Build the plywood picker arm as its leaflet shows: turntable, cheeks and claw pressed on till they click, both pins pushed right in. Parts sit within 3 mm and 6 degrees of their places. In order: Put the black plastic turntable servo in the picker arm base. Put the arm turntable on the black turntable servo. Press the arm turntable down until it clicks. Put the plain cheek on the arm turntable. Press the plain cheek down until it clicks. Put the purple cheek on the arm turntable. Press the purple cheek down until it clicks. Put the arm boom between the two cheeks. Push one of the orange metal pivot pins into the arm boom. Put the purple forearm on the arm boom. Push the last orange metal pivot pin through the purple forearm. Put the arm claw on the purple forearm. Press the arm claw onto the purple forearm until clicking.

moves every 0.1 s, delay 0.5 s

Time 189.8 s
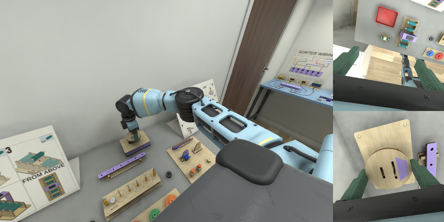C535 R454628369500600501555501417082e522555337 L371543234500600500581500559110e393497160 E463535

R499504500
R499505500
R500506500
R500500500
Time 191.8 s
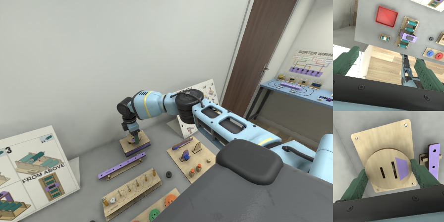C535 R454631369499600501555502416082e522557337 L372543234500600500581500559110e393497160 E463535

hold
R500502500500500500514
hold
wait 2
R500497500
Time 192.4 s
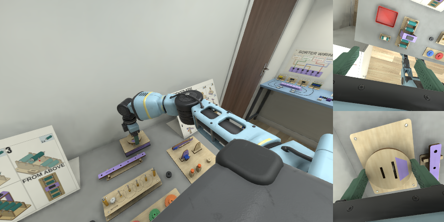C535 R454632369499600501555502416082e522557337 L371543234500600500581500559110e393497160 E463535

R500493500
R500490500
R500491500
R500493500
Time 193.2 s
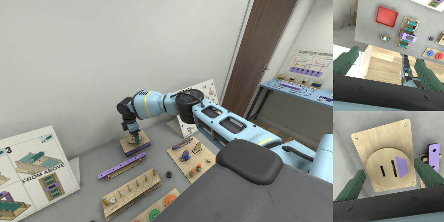C535 R454629369499600502555502416096e523556337 L372543234500600500581500559110e393497160 E463535

R500500500500500500462
hold
hold
hold
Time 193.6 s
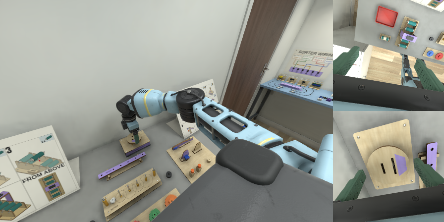C535 R454628369499600501555502416089e523555337 L372543234500600500581500559110e393497160 E463535

hold
R500503500
R500506500
R500507500
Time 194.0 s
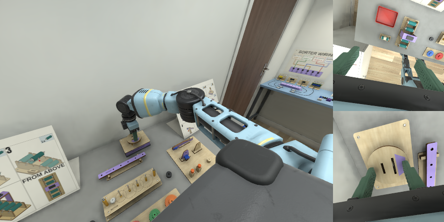C535 R454628369499600501555502416051e523555337 L372543234500600500581500559110e393497160 E463535

R500508500
R500511500
R500513500
R500514500
hold
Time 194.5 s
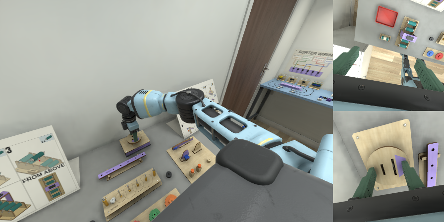C535 R454629370499600501555502416051e522556338 L371543234500600501581500559110e393497160 E463535

hold
R500500500
R502487500
R511479501499500500500e516484507
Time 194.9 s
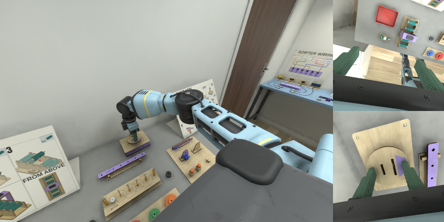C535 R454629370499600501555501416051e522557338 L371543235500600500581500559110e393497161 E463535

R522479500e526482509
R536491499498500500500e537490511
R546498500497501500476e547494511
R552504500497501500500e552497509
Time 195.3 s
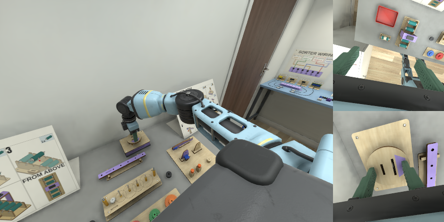C535 R455625369500600501555501416051e524555337 L372543234500600500581500559110e394497159 E463535

R555505498497500500500e554498506
R557502495e556497502
R557499492498500500500e556496497
R557497491
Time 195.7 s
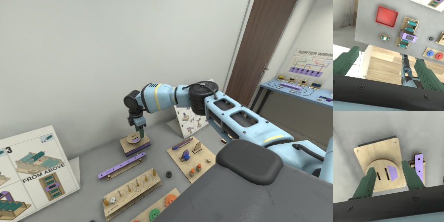C535 R469622369499600499554499416051e539550343 L372543234500600501581500559110e393497160 E463535

R557496490500501500500
R556497490
R556496490501500499500
R557497491502500499500
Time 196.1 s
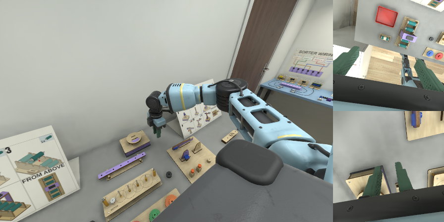C535 R494623367499600496554497416027e564548343 L372543234500600501581500559110e393497160 E463535

R555498492502500499500
R552501493502500499500
R545505494
R528510496
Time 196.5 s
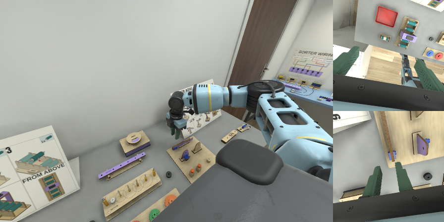C535 R519621363499600497554498416027e589548336 L371543234500600501581500559110e393497160 E463535

R512512498
R503508499
R500503500501500500500
hold
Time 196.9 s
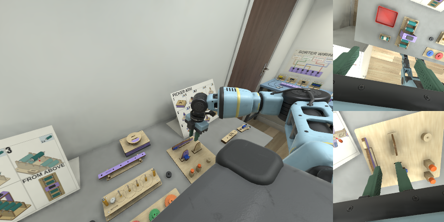C535 R543622359500600500553501415027e608550324 L371543234500600501581500559110e393497160 E463535

hold
R500506500
R499512500
R499516500
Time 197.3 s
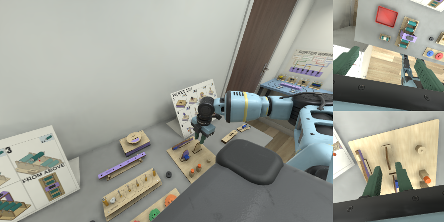C535 R545625359500600501554501416027e611551322 L371543234500600500581500559110e393497160 E463535

R500517500501500500500
R501514500
R500510500
hold
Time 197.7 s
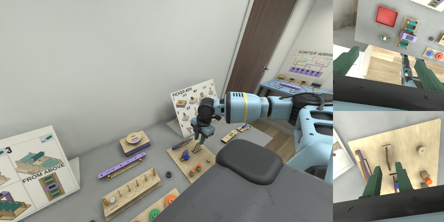C535 R545628359500600501554501416027e610551322 L371543234500600500581500559110e393497160 E463535

hold
hold
R500500500500500500472
hold
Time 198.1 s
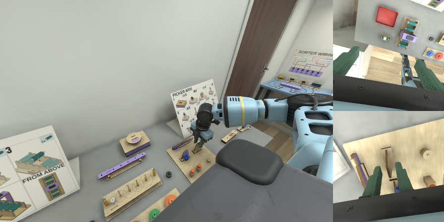C535 R545634359500600502554502416027e609552323 L371543234500600500581500559110e393497160 E463535

hold
hold
R500500500
hold
hold
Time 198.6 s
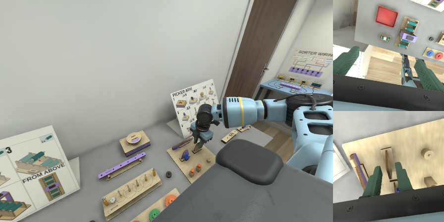C535 R545634359500600502554502416006e609553324 L371543234500600500581500559110e393497160 E463535

hold
R500492500
R499484500
R494476501
R487471502
R471472504e480490516
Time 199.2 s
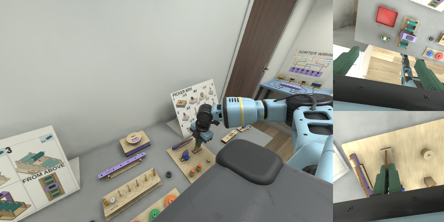C535 R545634359500600502554502416003e609553323 L371543234500600500581500559110e393497160 E463535

R455478507499499499500e466487526
R445483509e454489530
R440489508e450492528
R438490508e445492525
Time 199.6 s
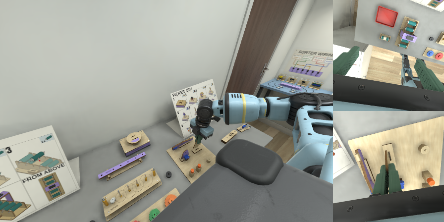C535 R542624359500600502553502415003e609551323 L371543234500600500581500559110e393497160 E463535

R439491508e444493520
R439489509501499501500e443494515
R439490509e443496510
R439491508e439497507
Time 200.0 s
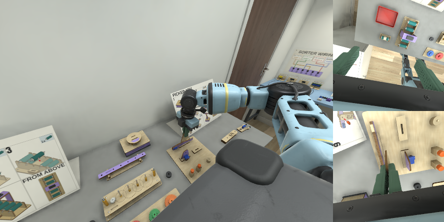C535 R519616363500600501554501416003e590546336 L371543234500600500581500559110e393497160 E463535

R439491508
R439491509
R440492509
R447505507501499500500
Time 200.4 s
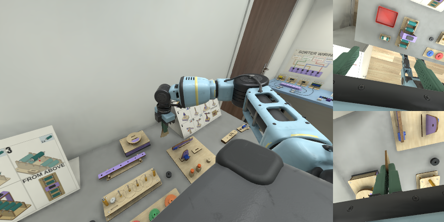C535 R488611367500600501555501416003e564544343 L371543234500600500581500559110e393497160 E463535

R456516506
R475521504
R492518503
R501510502
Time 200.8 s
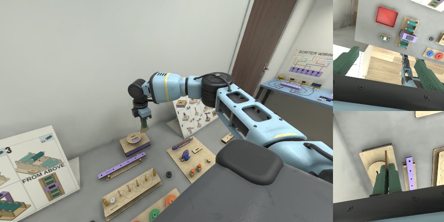C535 R465607370500600501555501416003e536544342 L372543234500600500581500559110e393497160 E463535

hold
hold
hold
R500501500
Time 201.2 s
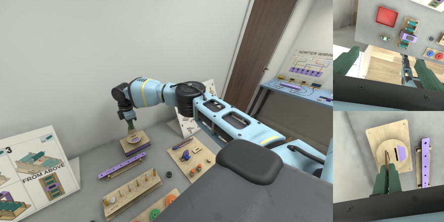C535 R452615371500600501555501417003e521550337 L372543234500600500581500559110e393497160 E463535

R500503500
R500505500499501500500e499499499
R500505500e499499499
R500505500500500500500
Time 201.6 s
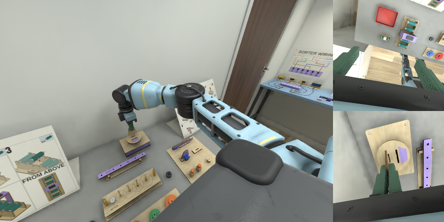C535 R452616372500600502555501417003e521550337 L372543234500600500581500559110e393497160 E463535

R500505500
R500505500
R500505500
R500505500
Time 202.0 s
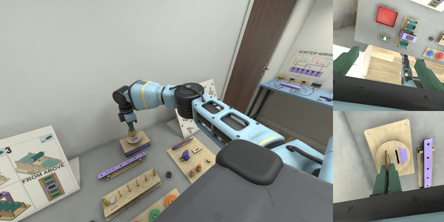C535 R453617371500600501555501416003e521550337 L372543234500600500581500559110e393497160 E463535

R500504500
hold
hold
R500501500500500500512
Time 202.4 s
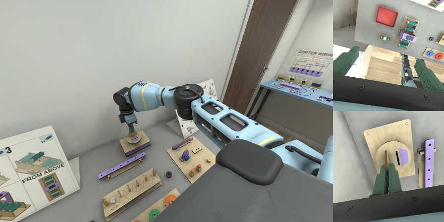C535 R452619371500600501555501416003e520552336 L372543234500600500581500559110e393497160 E463535

hold
hold
hold
R500497500
R500489500
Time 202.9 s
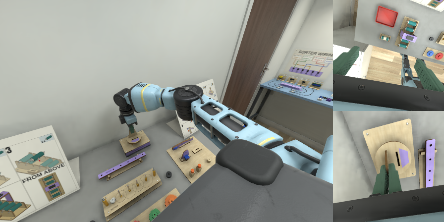C535 R452620371500600501555501416006e520552336 L372543234500600500581500559110e393497160 E463535

R500482500
R500484500
R500491500
hold
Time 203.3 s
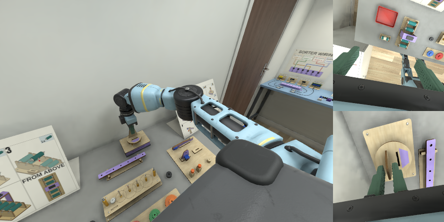C535 R452620371500600501555501416015e520552336 L372543234500600500581500559110e393497160 E463535

hold
R500500500500500500484
hold
hold
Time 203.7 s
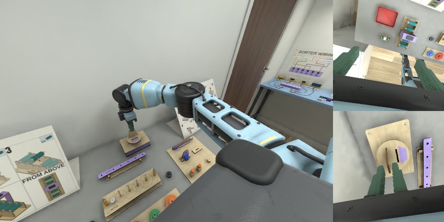C535 R452614371500600501555501416015e521549337 L372543234500600500581500559110e393497160 E463535

hold
hold
R500502500
R500505500
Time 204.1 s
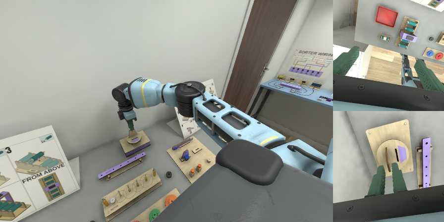C535 R452614371500600501555501416000e521549337 L372543234500600500581500559110e393497160 E463535

R500507500
R500508500
R500510500
R500513500
hold
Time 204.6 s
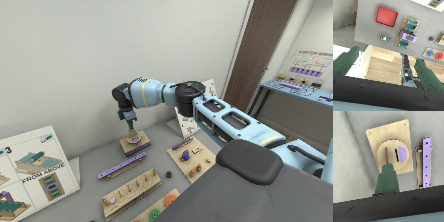C535 R452615371500600501555501416000e521550337 L372543234500600500581500559110e393497160 E463535

R500513500
hold
hold
R501500500
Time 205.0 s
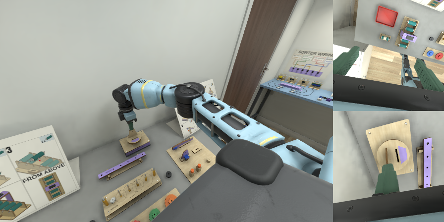C535 R452615372499600502555502416000e520550337 L371543234500600501581500559110e393497161 E463535

R503489500
R513486498e520486507
R525489494
R537500492
R543508491500501500528
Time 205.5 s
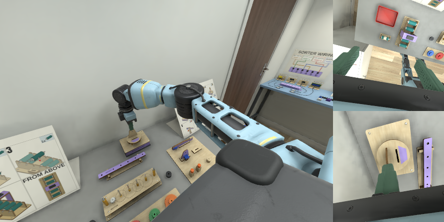C535 R452615372500600501555501416000e521550337 L371543234500600500581500559110e393497160 E463535

R548511488
R551511485499500500500e555498505
R552510481e554498501
R553508478e554500497
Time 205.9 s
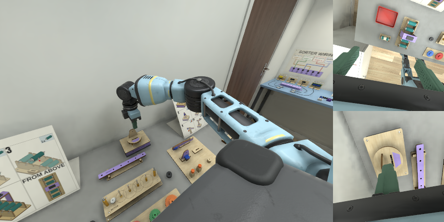C535 R462611369500600502555502417000e534546341 L372542234500600501581500559110e393497160 E463535

R553507478e553501493
R553505479499501499500e552501490
R552504480e552503486
R552505480e552505482
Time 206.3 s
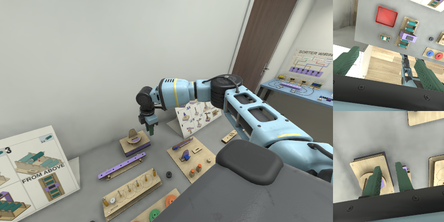C535 R487617362499600502554502416028e558545344 L372543234500600501581500559110e393497160 E463535

R548505483e546504480
R542510485
R526512491
R510513496
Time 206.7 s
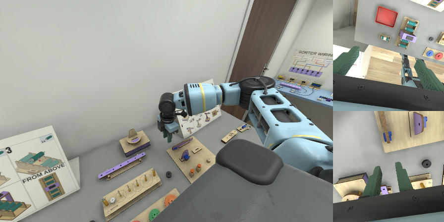C535 R511619352500600502554502416028e582546339 L371543234500600500581500559110e393497160 E463535

R502509499
hold
hold
hold
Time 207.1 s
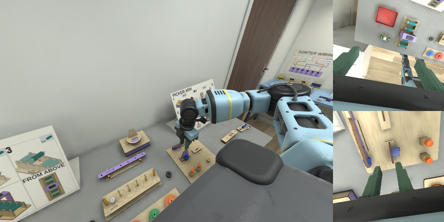C535 R525622347500600501554501416028e598549331 L371543234500600501581500559110e393497160 E463535

R500506500
R499512500
R499517500
R500519500
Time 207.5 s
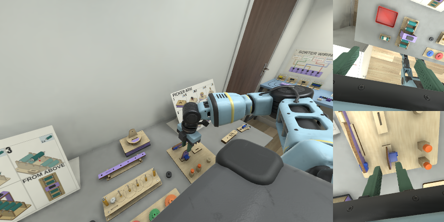C535 R526625347500600501554501416028e599549331 L371543234500600500581500559110e393497160 E463535

R500515500
R500509500
R500504500
hold
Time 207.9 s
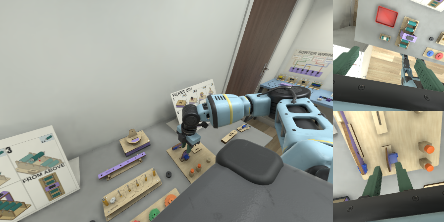C535 R525629347500600501554501416028e597551332 L371543234500600500581500559110e393497160 E463535

hold
R500500500500500500472
hold
hold
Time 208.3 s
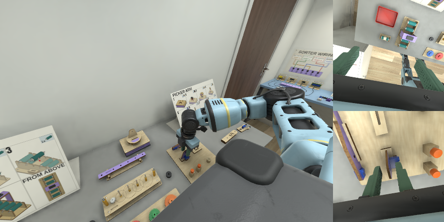C535 R525634347500600501554501416028e596552332 L371543234500600500581500559110e393497160 E463535

hold
hold
hold
R500493500
R499484500
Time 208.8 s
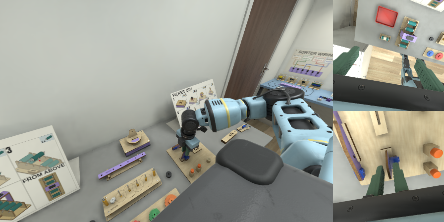C535 R525634347500600501554501416004e596552332 L371543234500600500581500559110e393497160 E463535

R496476501
R491472503
R478472507e482488510
R462475511e467486517
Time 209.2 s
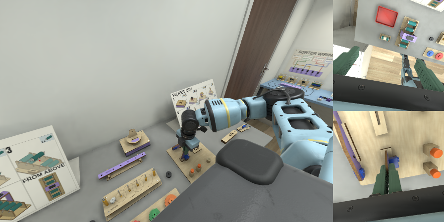C535 R526632347500600501554500416003e597552332 L371543234500600500581500559110e393497160 E463535

R452482514e454489520
R446486516
R444489516
R443488517501499501500
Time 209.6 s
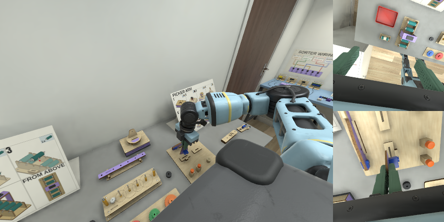C535 R520621348500600501554501416003e594548334 L371543234500600500581500559110e393497160 E463535

R444489516
R443488516e443494502
R444488517e441495498
R445490517e440499494
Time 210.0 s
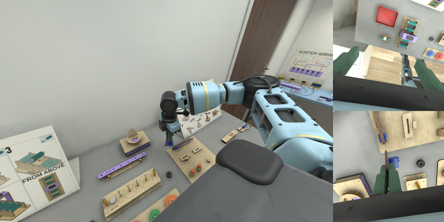C535 R497614355501600501554500416003e572544342 L372543234500600500581500559110e393497160 E463535

R452504514
R461516511
R479520507
R494517503
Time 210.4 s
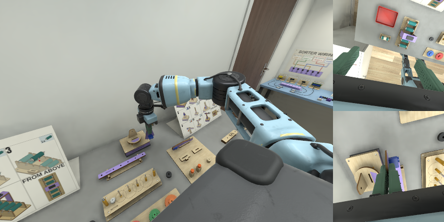C535 R469608363500600501554500416003e546542343 L371543234500600500581500559110e393497160 E463535

R501511502
R502504501500499500500
hold
R500500500
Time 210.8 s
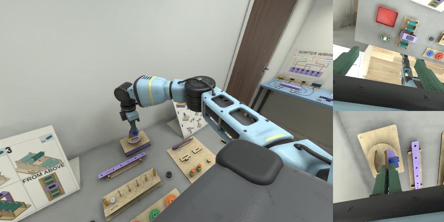C535 R455614367500600501554501416003e527547339 L372543234500600500581500559110e393497160 E463535

R500501500
R500503500
R500505500
R500505500
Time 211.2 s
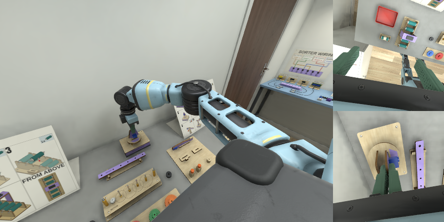C535 R455615367500600501555501417003e527549339 L372543234500600500581500559110e393497160 E463535

R500505500
R500505500
R500505500
R500505500
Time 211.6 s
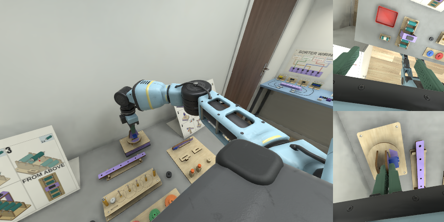C535 R456617367500600501555501417003e527549339 L372543234500600500581500559110e393497160 E463535

R500505500
R500504500
hold
hold
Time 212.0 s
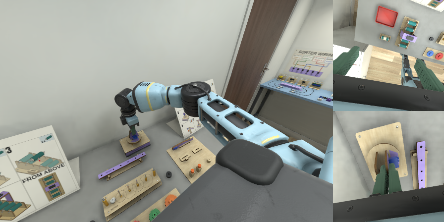C535 R456619367500600501555501417003e526550339 L372543234500600500581500559110e393497160 E463535

R500501500500500500512
hold
hold
hold
R500497500
